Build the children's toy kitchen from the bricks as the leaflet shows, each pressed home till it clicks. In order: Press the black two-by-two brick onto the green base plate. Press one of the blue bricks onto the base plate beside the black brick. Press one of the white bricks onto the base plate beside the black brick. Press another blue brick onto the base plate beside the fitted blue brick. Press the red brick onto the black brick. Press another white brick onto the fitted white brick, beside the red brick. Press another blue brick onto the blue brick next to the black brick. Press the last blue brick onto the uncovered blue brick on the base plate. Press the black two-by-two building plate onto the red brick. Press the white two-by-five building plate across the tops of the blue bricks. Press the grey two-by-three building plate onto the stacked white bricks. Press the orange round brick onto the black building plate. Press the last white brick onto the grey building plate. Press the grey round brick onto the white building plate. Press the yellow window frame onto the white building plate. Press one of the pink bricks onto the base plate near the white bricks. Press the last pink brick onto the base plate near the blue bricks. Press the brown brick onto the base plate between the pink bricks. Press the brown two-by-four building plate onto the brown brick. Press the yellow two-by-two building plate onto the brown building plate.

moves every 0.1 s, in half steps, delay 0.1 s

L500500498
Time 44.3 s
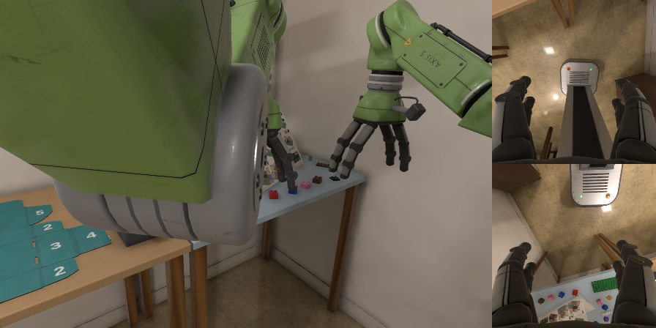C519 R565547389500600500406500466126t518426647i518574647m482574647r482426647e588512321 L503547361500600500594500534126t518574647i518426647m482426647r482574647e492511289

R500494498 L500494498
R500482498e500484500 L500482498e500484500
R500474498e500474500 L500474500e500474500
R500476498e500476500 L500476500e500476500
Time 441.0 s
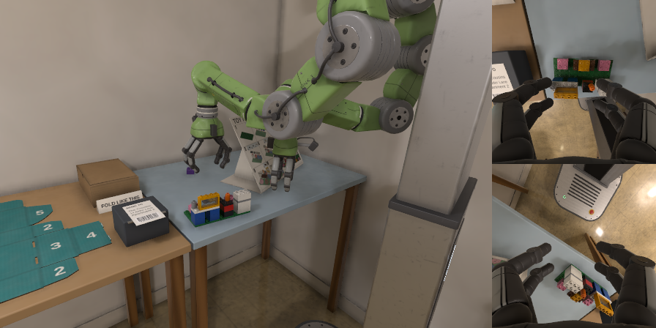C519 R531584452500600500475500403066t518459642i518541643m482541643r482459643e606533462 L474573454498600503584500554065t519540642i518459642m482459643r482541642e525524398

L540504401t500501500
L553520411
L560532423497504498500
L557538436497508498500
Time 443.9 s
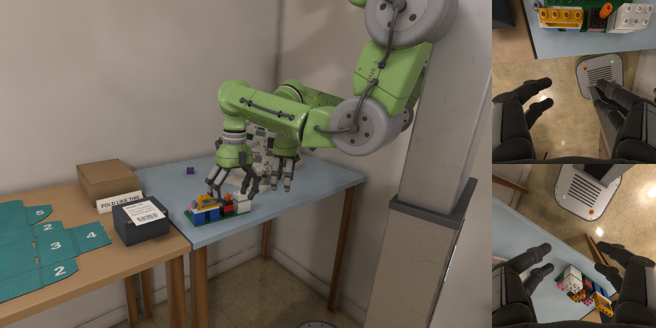C519 R531584451500600500475500403066t518459642i518541643m482541643r482459643e606533462 L495584423500600500585500553066t519541643i518459642m482459643r482541642e552523372

hold
hold
hold
hold
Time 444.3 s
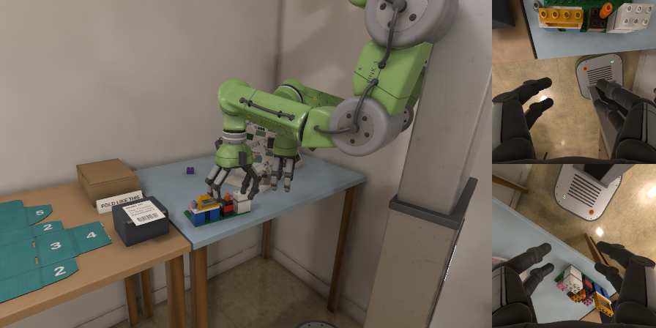C519 R531584451500600500475500403066t518459642i518541643m482541643r482459643e606533462 L495584423500600500585500553066t519541643i518459642m482459643r482541642e552523372

done
